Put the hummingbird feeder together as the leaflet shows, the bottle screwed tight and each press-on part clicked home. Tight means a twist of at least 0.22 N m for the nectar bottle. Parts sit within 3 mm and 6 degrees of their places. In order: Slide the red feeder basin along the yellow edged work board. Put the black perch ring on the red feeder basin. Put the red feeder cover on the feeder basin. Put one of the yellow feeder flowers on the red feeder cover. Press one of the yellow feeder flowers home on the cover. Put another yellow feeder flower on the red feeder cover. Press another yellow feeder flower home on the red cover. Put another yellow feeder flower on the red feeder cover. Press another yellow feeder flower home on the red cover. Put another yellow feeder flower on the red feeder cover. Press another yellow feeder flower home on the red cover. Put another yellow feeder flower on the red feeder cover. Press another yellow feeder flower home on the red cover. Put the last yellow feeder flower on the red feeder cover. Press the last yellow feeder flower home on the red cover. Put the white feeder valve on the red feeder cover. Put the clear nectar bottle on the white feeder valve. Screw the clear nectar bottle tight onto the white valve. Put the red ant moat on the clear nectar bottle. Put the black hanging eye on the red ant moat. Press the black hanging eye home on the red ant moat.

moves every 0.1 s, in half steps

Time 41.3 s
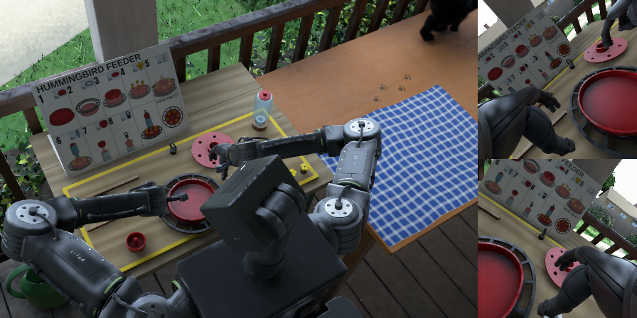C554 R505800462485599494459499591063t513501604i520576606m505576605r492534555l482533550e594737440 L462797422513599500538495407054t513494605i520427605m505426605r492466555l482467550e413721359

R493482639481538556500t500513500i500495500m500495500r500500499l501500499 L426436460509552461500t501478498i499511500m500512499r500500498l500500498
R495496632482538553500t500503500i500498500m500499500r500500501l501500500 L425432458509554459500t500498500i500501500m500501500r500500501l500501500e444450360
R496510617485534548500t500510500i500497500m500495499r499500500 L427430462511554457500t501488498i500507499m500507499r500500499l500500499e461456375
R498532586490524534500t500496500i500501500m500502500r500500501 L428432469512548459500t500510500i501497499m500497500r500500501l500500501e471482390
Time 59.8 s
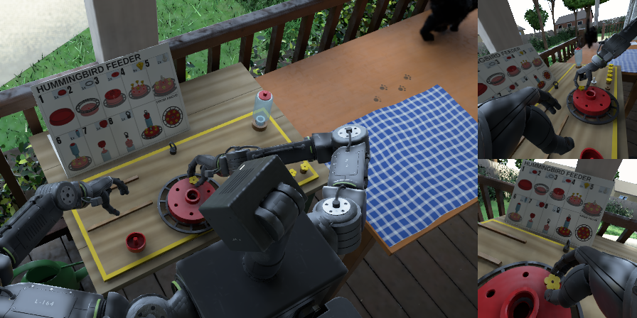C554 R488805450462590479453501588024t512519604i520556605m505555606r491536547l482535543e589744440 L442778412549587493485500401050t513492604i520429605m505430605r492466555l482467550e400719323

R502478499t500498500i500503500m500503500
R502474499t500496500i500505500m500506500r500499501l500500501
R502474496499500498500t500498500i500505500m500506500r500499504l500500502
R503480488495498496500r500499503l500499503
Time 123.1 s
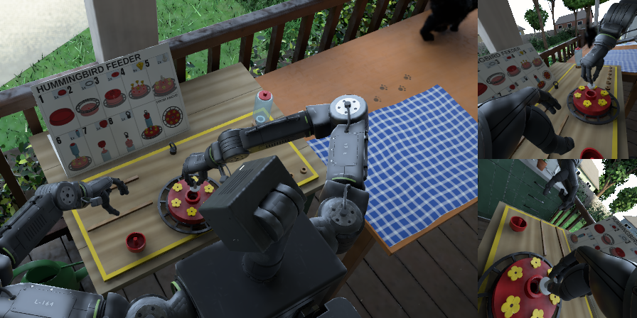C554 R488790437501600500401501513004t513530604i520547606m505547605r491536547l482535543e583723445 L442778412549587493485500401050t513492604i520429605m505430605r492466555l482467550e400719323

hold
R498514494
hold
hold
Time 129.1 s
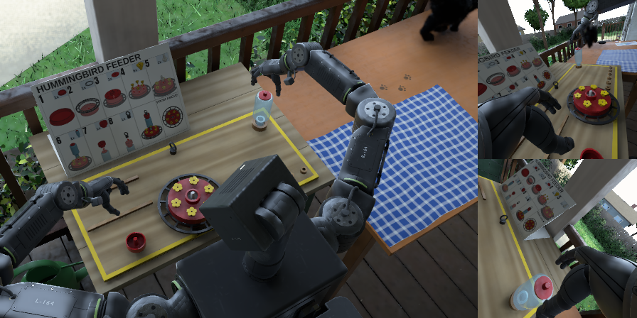C554 R540772516500600500415500552072t512496605i520581605m505581605r491534556l482533550e596720441 L442778412549587493485500401050t513492604i520429605m505430605r492466555l482467550e400719323

R503510500
hold
R500500497500502500500
hold
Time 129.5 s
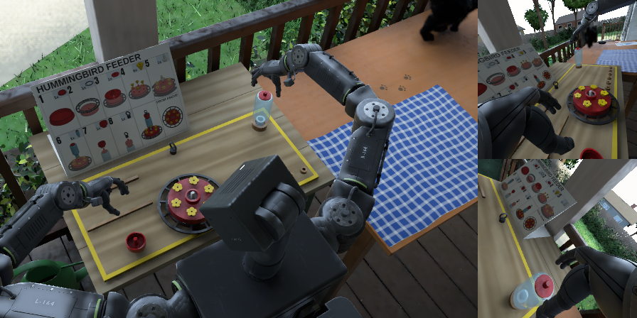C554 R540772516500600500415500552072t512496605i520581605m505581605r491534556l482533550e596721441 L442778412549587493485500401050t513492604i520429605m505430605r492466555l482467550e400719323

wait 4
R499496496
hold
hold
hold
R499512496
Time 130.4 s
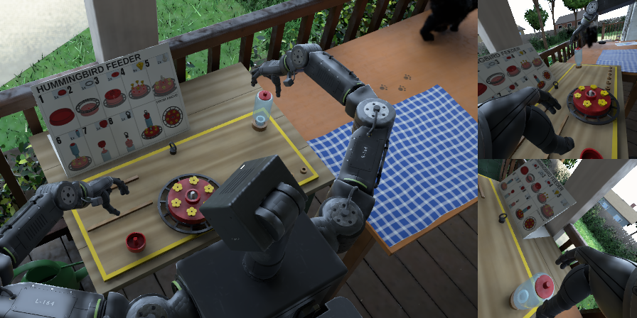C554 R540772516500600500415500553072t512496605i520581605m505581605r491534556l482533550e596721441 L442778412549587493485500401050t513492604i520429605m505430605r492466555l482467550e400719323

R500526497
R500540497e491512504
R500546497e488514507
R500544497
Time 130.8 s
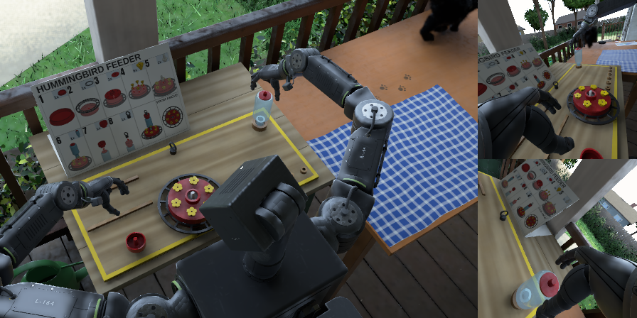C554 R540777516500600500415500553072t512496605i520581605m505581605r491534556l482533550e596722441 L442778412549587493485500401050t513492604i520429605m505430605r492466555l482467550e400719323

R500542497500498500500t500501500i500496500m500497500
R500530497t500503500i500494500m500495500
R500520497t500503500i500494500
Rt500503500i500494500m500495500
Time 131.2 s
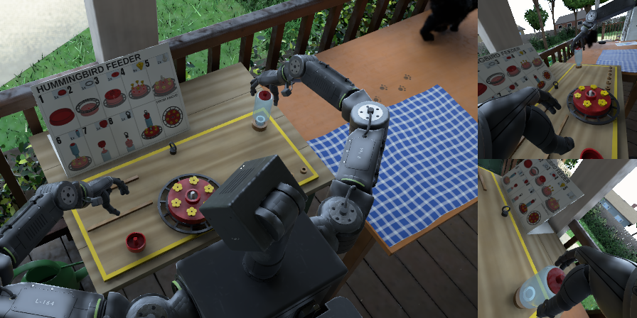C554 R540783516500600500415500552065t513499605i520576605m505577605r491534556l482533550e595724442 L442778412549587493485500401050t513492604i520429605m505430605r492466555l482467550e400719323

Rt500503500i500494500m500495500
Rt500503500i500494500m500495500
Rt500503500i500494500m500495500
Rt500503499i500495500m500495500
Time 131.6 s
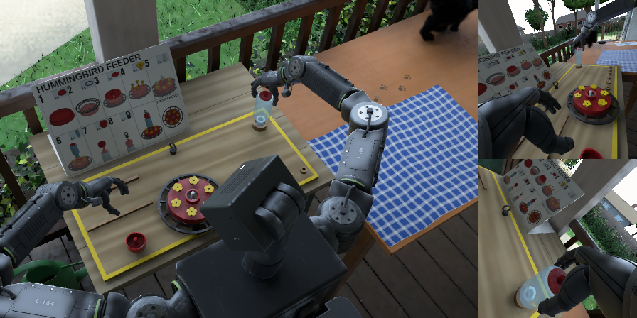C554 R540783516500600500415500552056t513502605i520570605m505572605r491534556l482533550e595725442 L442778412549587493485500401050t513492604i520429605m505430605r492466555l482467550e400719323

Rt500498500i500499500m500495500
Rm500495500
Rt500502500m500499500
Rt501514500i500495500m500497499r500500499l501500499
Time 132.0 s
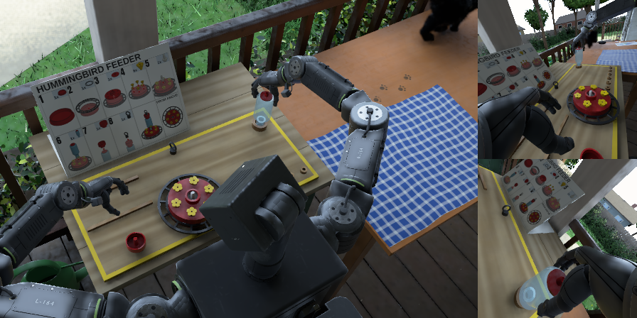C554 R540783516500600500415500552055t513500605i520569605m505567606r491534556l482533550e595725442 L442778412549587493485500401050t513492604i520429605m505430605r492466555l482467550e400719323

Rt501524498i499491499m500494498r500500497l501500498
R500494497t501527497i499487498m500489497
R500476497m500488497l501500498
R499450496t501525497i499485498m500486497r500500498l501500498
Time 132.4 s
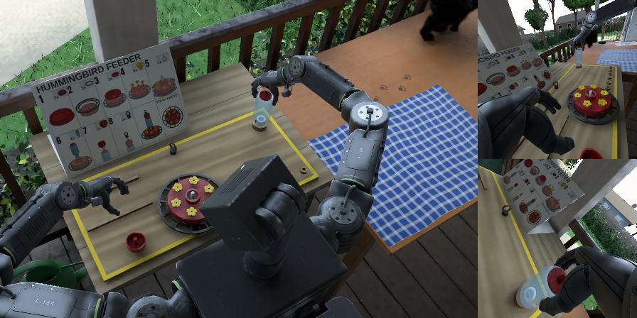C554 R540783516500600500415500552051t512505605i520568605m505568605r491534553l482533548e595724442 L442778412549587493485500401050t513492604i520429605m505430605r492466555l482467550e400719323

R496418491500496500500r500500498
R490396480500490500500i499486498r500500498l500500498
R472402451500472500500e511460495
R453422423500454500500t502526497m499488497r500500498l500500498
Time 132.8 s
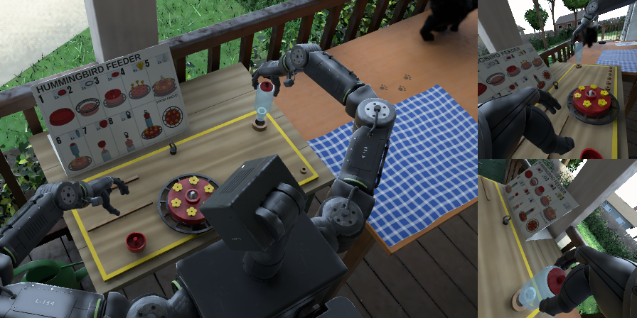C554 R538770514500600500412500548051t512504605i520568605m506568605r492534551l482533546e597719441 L442778412549587493485500401050t513492604i520429605m505430605r492466555l482467550e400719323

R438448399500438500500
R429468386500428500500
R427478380500424500500r500501498l500501499
R425484377498422501500
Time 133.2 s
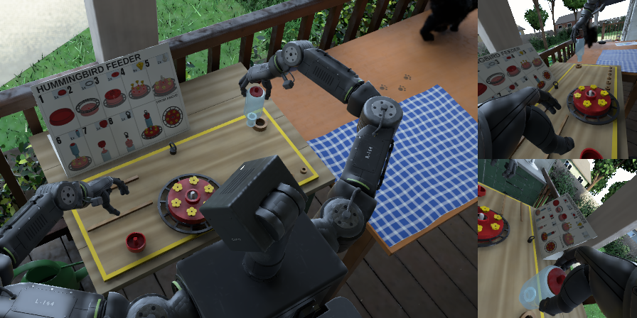C554 R530764501500600501402500521051t512504605i520568605m505568605r492534550l482533545e599717440 L442778412549587493485500401050t513492604i520429605m505430605r492466555l482467550e400719323

R425486377497422500500e474498512
R423486375497422500500e466496515
R423484375497420500500e457492516
R423484375498420501500r500501499l500501499e451496518
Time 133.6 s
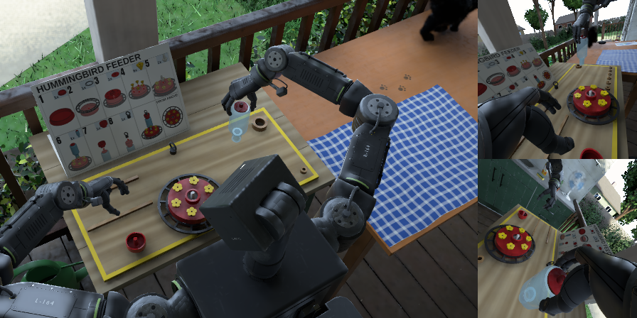C554 R518761483500600501402501481051t513504605i520568605m505568605r492535548l482534544e595717441 L442778412549587493485500401050t513492604i520429605m505430605r492466555l482467550e400718323

R423486375498420501500e443498520
R422486376498422501500e435498520
R423486375497422500500e425492520
R423486375499422498500e414478518
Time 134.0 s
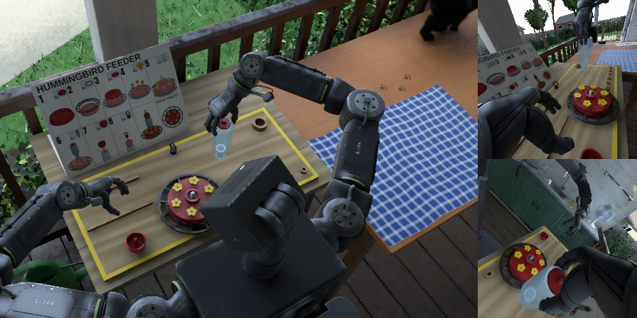C554 R505759462500600500421500439051t513504605i520568605m505568605r492536547l482535543e587716444 L442778412549587493485500401050t513492604i520429605m505430605r492466555l482467550e400719323

R425486377500422500500e405466515
R427490380498424501500e401464510
R435502391498432501500e403470506
R444520407498442501500e412478502
